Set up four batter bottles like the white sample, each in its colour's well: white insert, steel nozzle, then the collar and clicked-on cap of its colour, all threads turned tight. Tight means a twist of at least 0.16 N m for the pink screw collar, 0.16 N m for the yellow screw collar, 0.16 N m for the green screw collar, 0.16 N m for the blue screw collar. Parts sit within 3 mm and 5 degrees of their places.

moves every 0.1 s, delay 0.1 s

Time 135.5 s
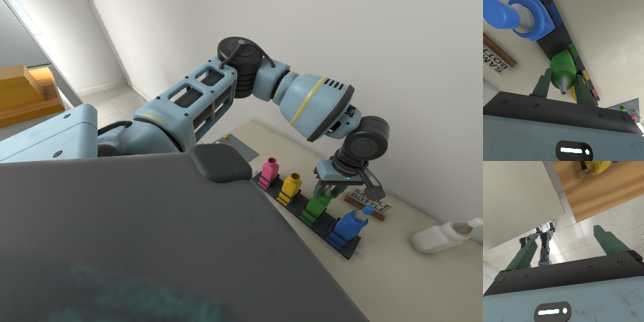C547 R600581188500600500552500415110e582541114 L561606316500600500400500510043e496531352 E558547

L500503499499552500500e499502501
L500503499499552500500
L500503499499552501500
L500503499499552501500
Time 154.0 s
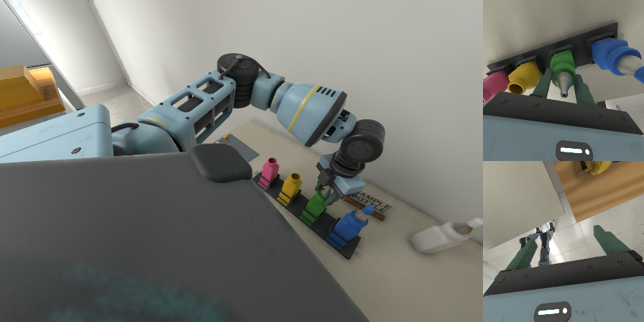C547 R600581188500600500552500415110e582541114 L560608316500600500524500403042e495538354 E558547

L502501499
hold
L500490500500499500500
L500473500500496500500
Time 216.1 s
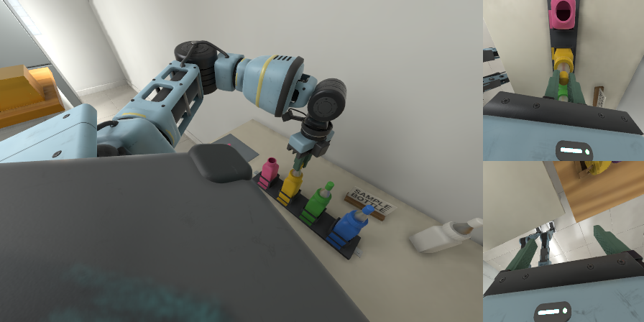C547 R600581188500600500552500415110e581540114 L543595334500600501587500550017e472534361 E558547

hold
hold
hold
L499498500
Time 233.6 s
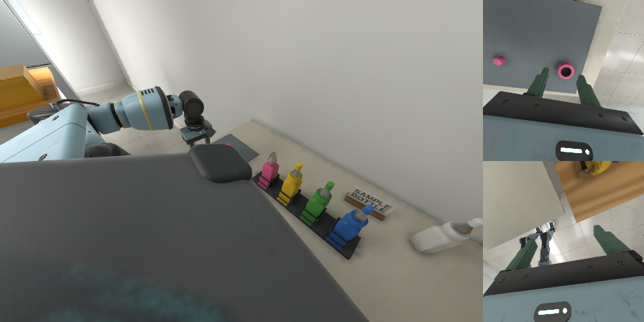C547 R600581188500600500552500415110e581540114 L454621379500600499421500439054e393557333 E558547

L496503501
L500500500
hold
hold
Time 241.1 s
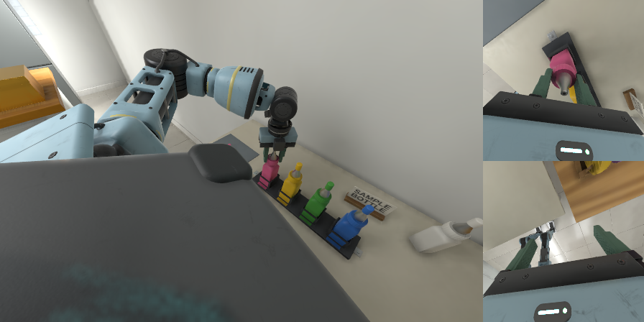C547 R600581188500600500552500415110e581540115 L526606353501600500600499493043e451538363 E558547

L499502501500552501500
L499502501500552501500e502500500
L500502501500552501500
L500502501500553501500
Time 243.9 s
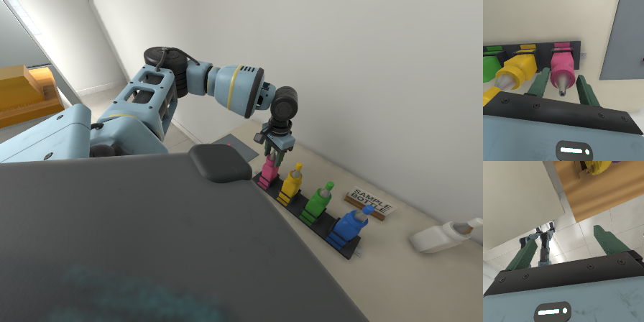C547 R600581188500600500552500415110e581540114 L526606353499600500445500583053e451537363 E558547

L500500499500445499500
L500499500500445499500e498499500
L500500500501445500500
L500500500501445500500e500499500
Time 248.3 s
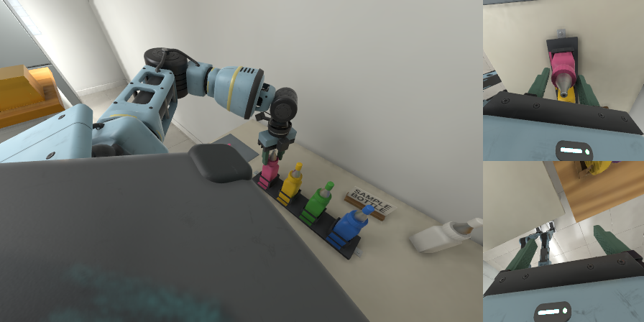C547 R600581188500600500552500415110e581540114 L526607353500600500586500551052e451537363 E558547

L500500500501445500500
L500499500501445500500
L500500500500445500500e500499500
L500500500500445499500
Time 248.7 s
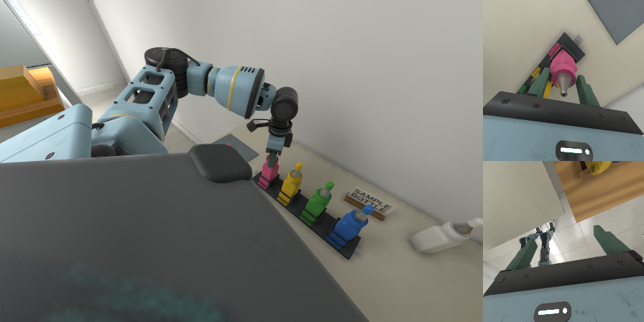C547 R600581188500600500552500415110e581540114 L526607353499600500509500600052e452537363 E558547

L500500500501445499500
L499501500501445500500e500498500
L500500500500445500500
L500499500500445500500
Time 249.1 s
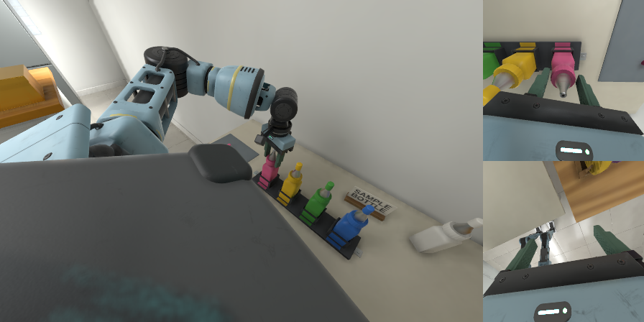C547 R600581188500600500552500415110e581540114 L526607353500600500441500581052e452537363 E558547

L500499500500445500500e500499500
L500500500501445500500
L500500500501445500500
L500500500501445499500e498499500
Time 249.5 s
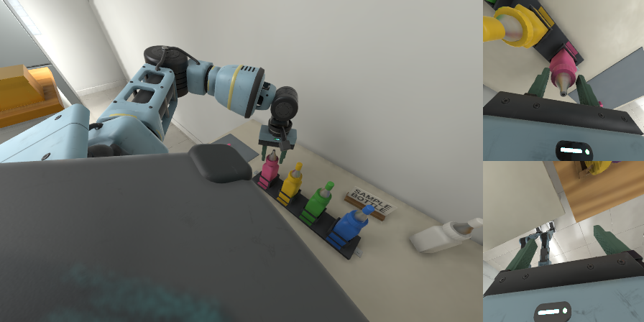C547 R600581188500600500552500415110e581540114 L526606353499600500401499510052e452536363 E558547

L500500500501452499484
L500500500500491500500
L500500500499533500500e499500500
L500501500499552500500
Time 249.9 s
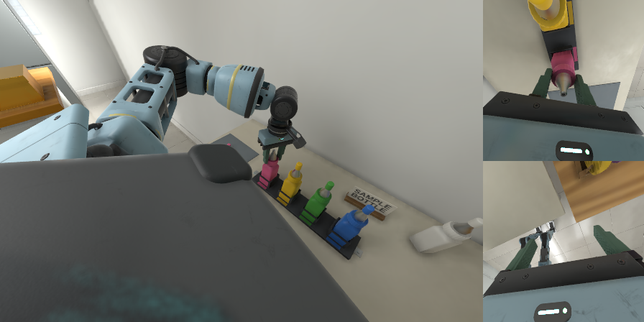C547 R600581188500600500552500415110e581540114 L526606353500600500403500475043e451536363 E558547

L500501500499555501500e501499500
L499501500500555501500
L499501500500555501490
L499501500499555501500e502499500
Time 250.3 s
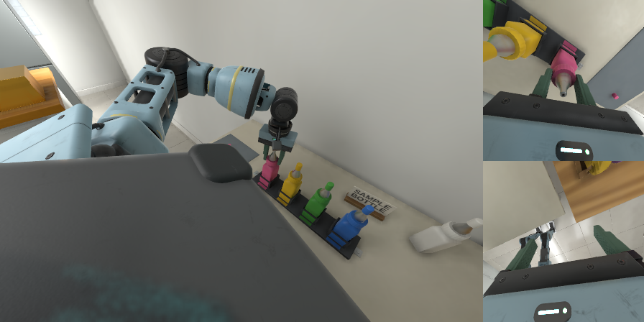C547 R600582188500600500552500415110e581540115 L526607353500600500416500554043e452537363 E558546

L499501500499555501500
L500501500500555501500
L500501500500555501500
L499501500500555501500e501499500
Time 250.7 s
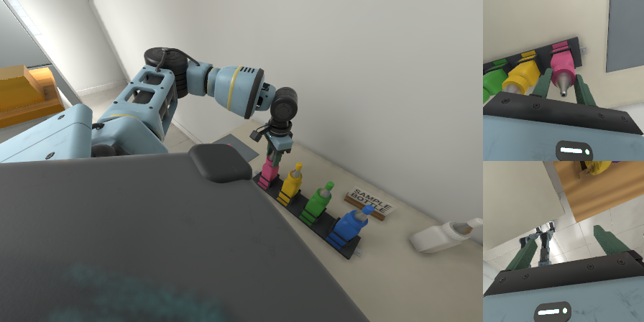C547 R600581188500600500552500415110e581540115 L526607353500600500483500599043e451537363 E558547

L499501500499555501500
L500501500499556501500
L499501500499555501500e500499500
L499501500499555501500
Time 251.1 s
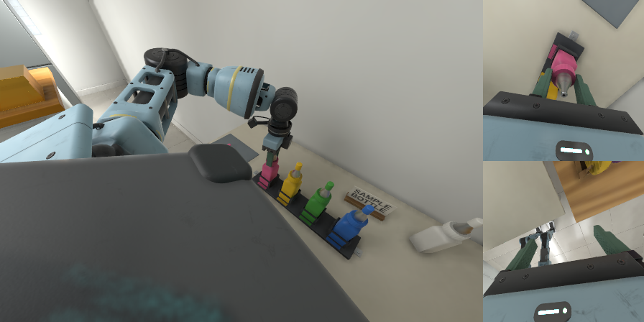C547 R600581188500600500552500415110e581540114 L526607353500600500562499578043e451537363 E558547

L500501500500555501500
L499501500500555501500e501500500
L499502500499555501500
L499502500499555501500
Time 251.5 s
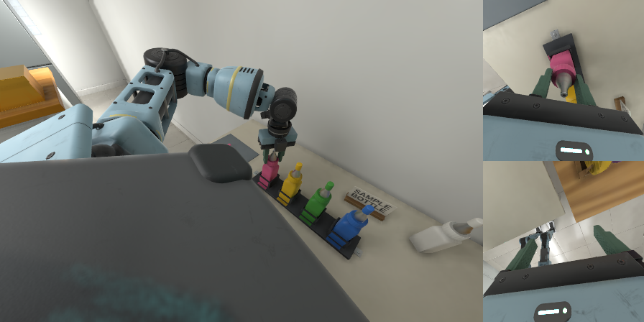C547 R600581188500600500552500415110e581540115 L526607353501600500600499507043e451537363 E558547

L499502500500555501500e501500500
L500502500500555501500
L500502500500555502500
L500502500500556502500e504498500
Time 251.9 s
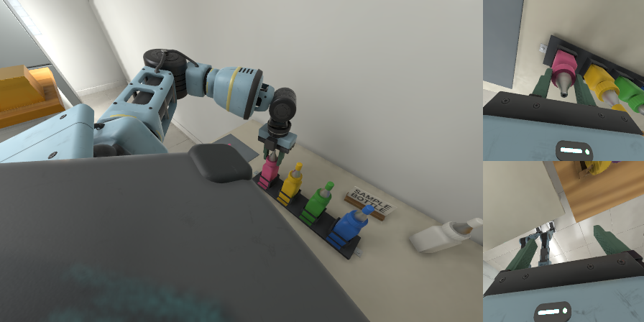C547 R600581188500600500552500415110e581540115 L526607353501600500573499431043e451538363 E558547

L499502501500552501500
L499502501500532501500
hold
L500502501501502500500
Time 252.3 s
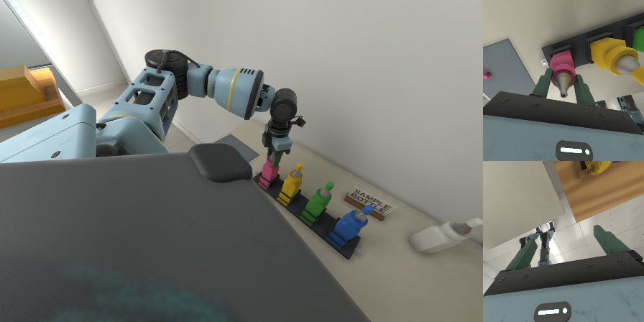C547 R600582188500600500552500415110e582541115 L526608353501600499521499402043e451538363 E558547

hold
hold
L500501500501476501510
L500501500501453501500
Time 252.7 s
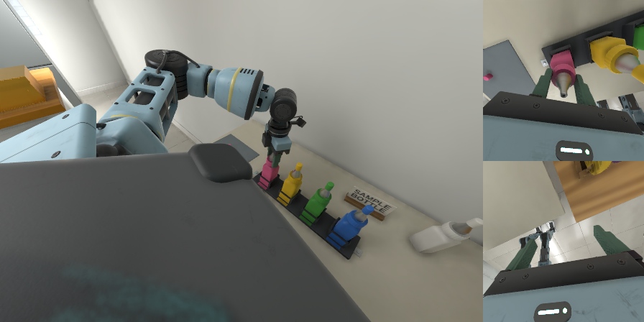C547 R600582188500600500552500415110e582541115 L526608353501600499525499403043e451538363 E558547

L501501501501445500500e502497500
L500500501501445499500
L500499500501445499500
L500499500501445500500
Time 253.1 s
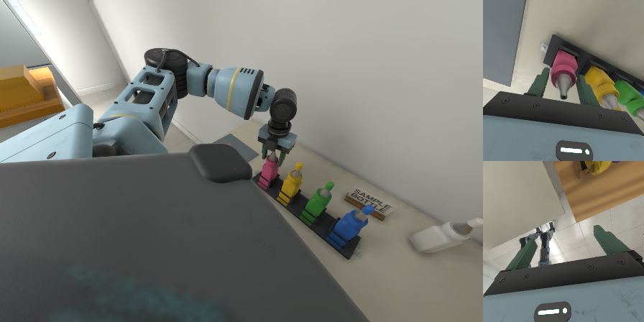C547 R600581188500600500552500415110e581540115 L526608353501600500588499452053e451537363 E558547

L500500500501445500500e501498500
L500500500501445500500
L500499500500445500500
L500500500500444500500e501498500
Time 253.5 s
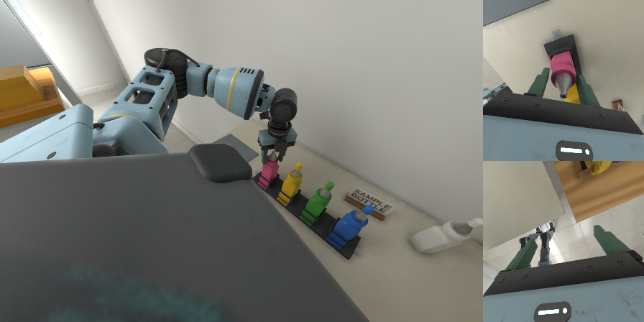C547 R600581188500600500552500415110e581540114 L526607353500600500591500542053e451538363 E558547

L500500500501444500500
L501500500501445500500
L500500500500445500500e500499500
L500500500500445499500
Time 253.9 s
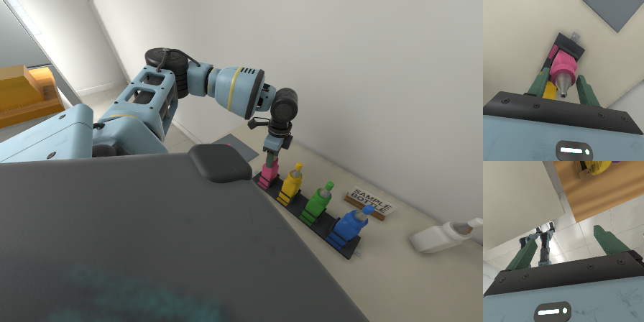C547 R600581188500600500552500415110e581540114 L526607353499600500539500592053e452537363 E558547

L500500500501445499500
L499501500501445500500e500498500
L500499500500445500500
L500499500500445500500
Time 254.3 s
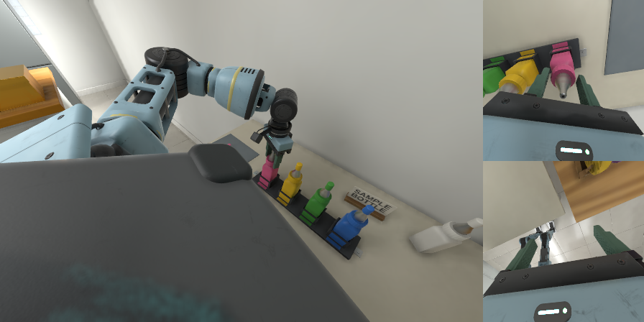C547 R600581188500600500552500415110e581540114 L526607353500600500449500586053e452537363 E558547

L500500500500445500500e500499500
L500501500501445500500
L500500500501445500500
L500500500500452499483e498500500
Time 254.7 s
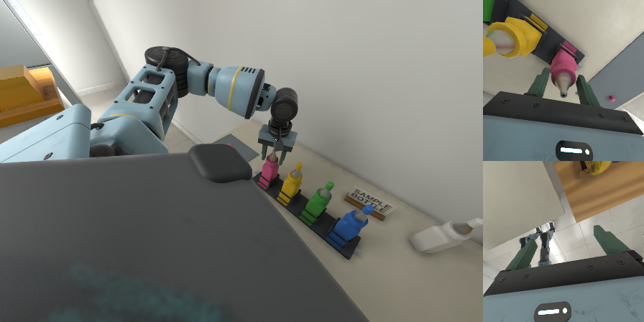C547 R600581188500600500552500415110e581540114 L526607353499600500405499530053e452537363 E558547

L500500500500490499500
L500500500500532500500
L500500500500551501500e501499500
L499501500499553501500
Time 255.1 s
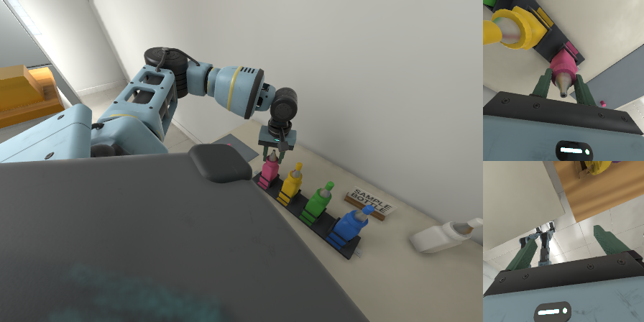C547 R600581188500600500552500415110e581540114 L526607353500600500410500543043e452537363 E558547

L499501500499553501491
L499501500500554501500e502499500
L499500500500554501500
L499501500500554501500
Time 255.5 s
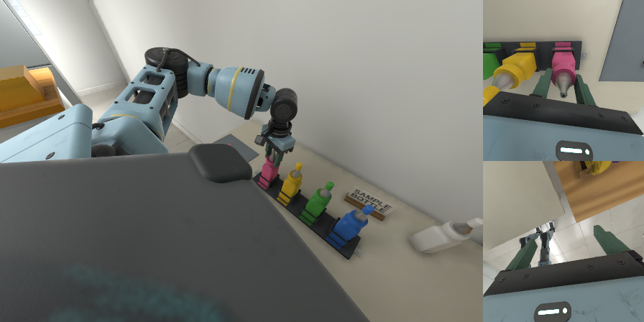C547 R600581188500600500552500415110e581540115 L526607353500600500469500595042e452537363 E558547

L499501500500554501500e501500500
L499501500500554501500
L499501500499553501500
L499501501499553501500e501499500
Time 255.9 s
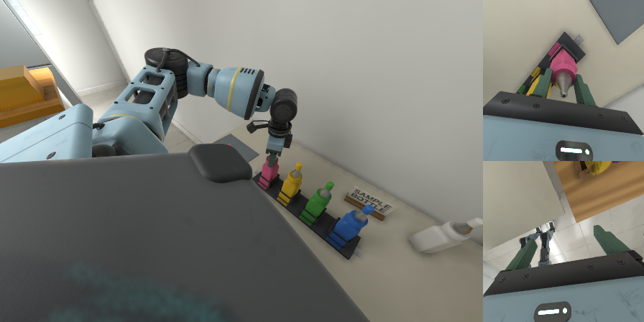C547 R600581188500600500552500415110e581540115 L526608353500600500548500588042e451538363 E558547

L500501500500554501500
L500501500500554501500
L500501500499554501500
L499501500499554501500e500499500
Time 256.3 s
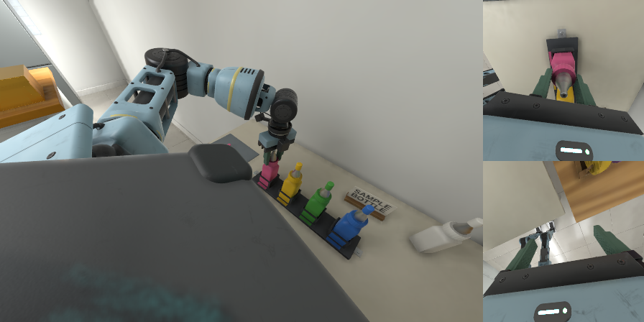C547 R600581188500600500552500415110e581540114 L526607353500600501593499536042e452537363 E558547

L499501500499554501500
L499501500499554501500
L499501500499554501500e500500500
L499501500500550501500
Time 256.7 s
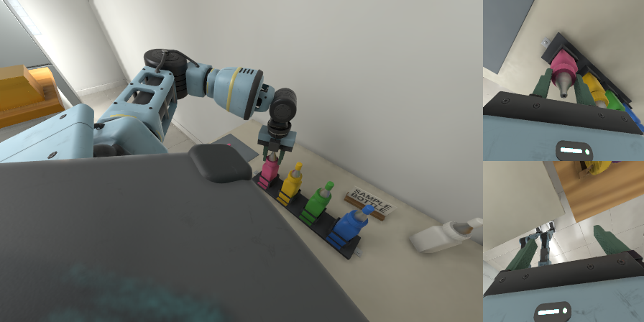C547 R600581188500600500552500415110e581540114 L526607353501600500590499456042e451538363 E558547

L500501500500531501500
L500501500500512501500
hold
hold
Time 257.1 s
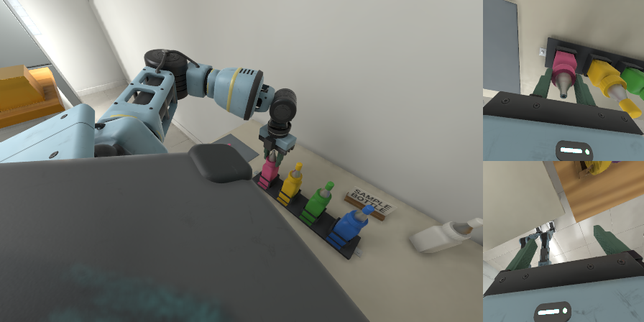C547 R600581188500600500552500415110e581540114 L526608353501600500568499427042e451538363 E558547

L500501500500509501500
L500501500500515501500
L500501500500511501500
L500501500500507500500
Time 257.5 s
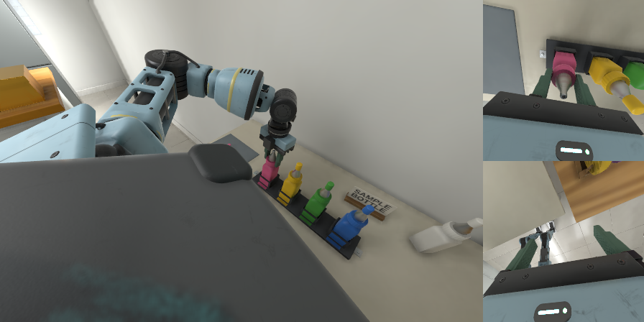C547 R600581188500600500552500415110e581540114 L526608353500600500560500420043e451538363 E558547

hold
hold
L499501500500503500512
hold
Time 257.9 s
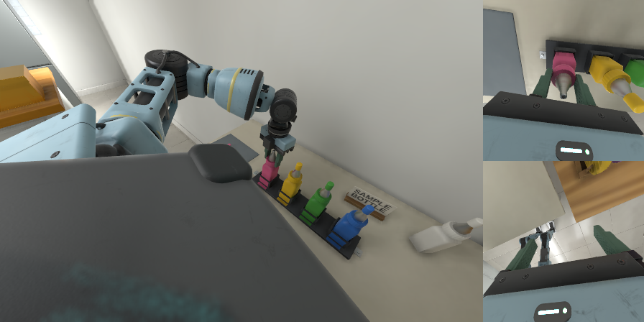C547 R600581188500600500552500415110e581540115 L526608353501600500558500419042e451538363 E558547

hold
L501500500500501500500
L501497500500500500500
L500482500500497500500e499491499
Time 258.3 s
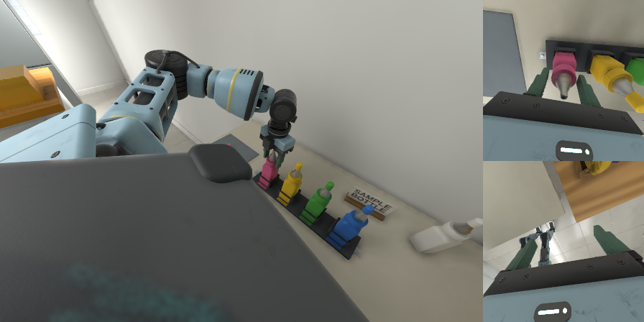C547 R600581188500600500552500415110e581540114 L526608353500600500557500417054e451538363 E558547

L500464501500494500500
L500453501500491500500
L497453504500490500474
L486474517500490500500
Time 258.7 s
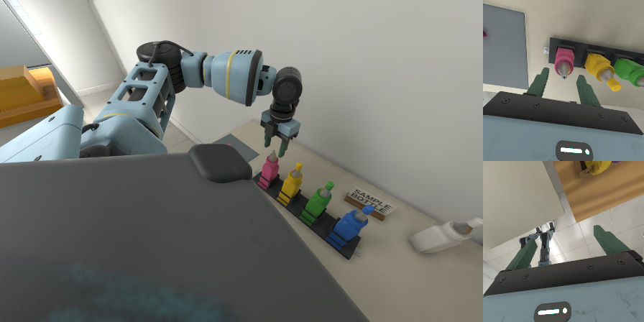C547 R600581188500600500552500415110e581540115 L526592354501600500565500424053e450534363 E558547

L475501531500490501500
L469519537500490501500
L469526538500491500500
L470528537500491500500e475510496
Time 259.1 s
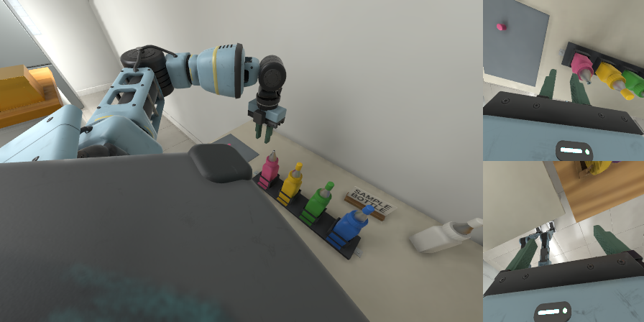C547 R600581188500600500552500415110e581540114 L514595369500600500576499435028e437538361 E558547

L470528536500490500500
L471527536501490500500
L470528536501490500500
L470527536500490500500
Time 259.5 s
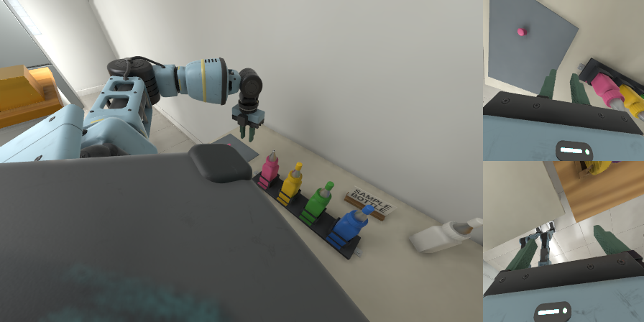C547 R600581188500600500552500415110e581540114 L501607385501600500585499448028e429542359 E558547

L470527537500491500500
L470527537501491500500
L471526535501490500500
L476522530500492500500
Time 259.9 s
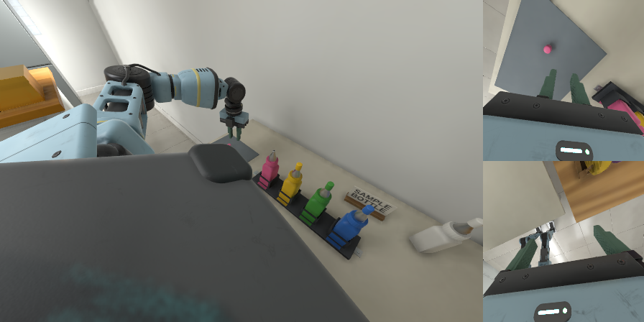C547 R600581188500600500552500415110e581540114 L489617399501600500591499459028e426545358 E558547

L482517523500494500500
L490509512
L497503503501499501500
L500500500
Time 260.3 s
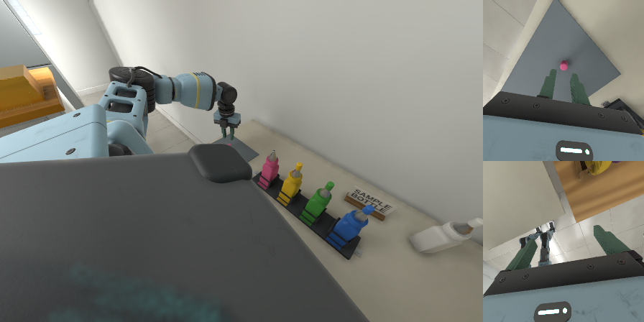C547 R600581188500600500552500415110e581540114 L482623407501600500594499466028e427546358 E558547

hold
L500502500
L500516500
L500530500
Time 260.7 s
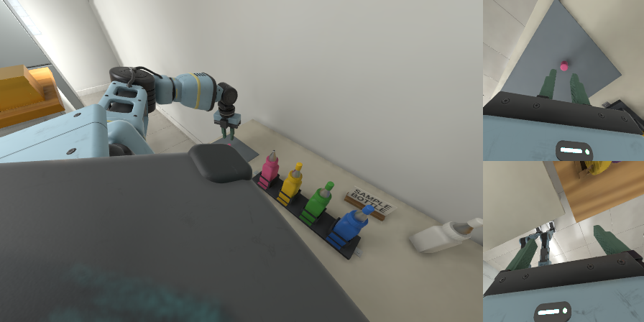C547 R600581188500600500552500415110e581540114 L482624407500600500594500466028e427546359 E558547

L500533499
L500528500500500499500
L500516499
hold
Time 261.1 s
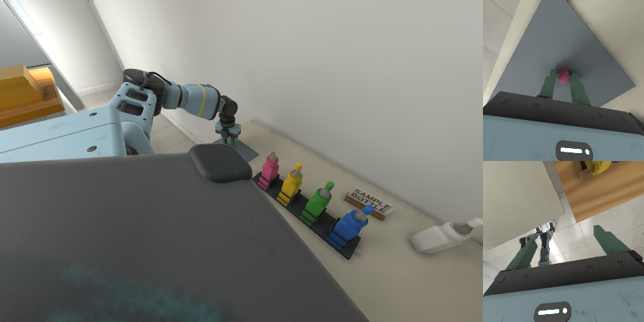C547 R600581188500600500552500415110e581540114 L482637407500600500594500466028e432548360 E558547

L500500500
hold
L500500500500500500472
hold
hold
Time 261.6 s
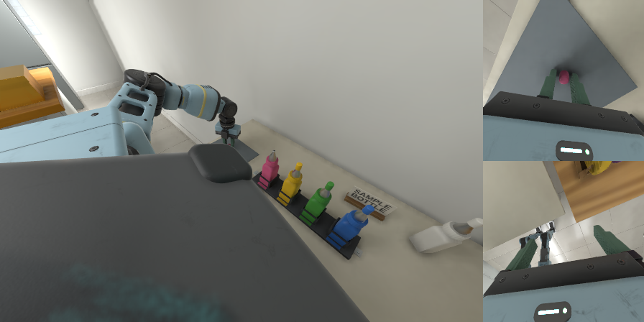C547 R600581188500600500552500415110e581540114 L482638407501600500594500466018e432549360 E558547

hold
L501498499
L506485494
L511471487
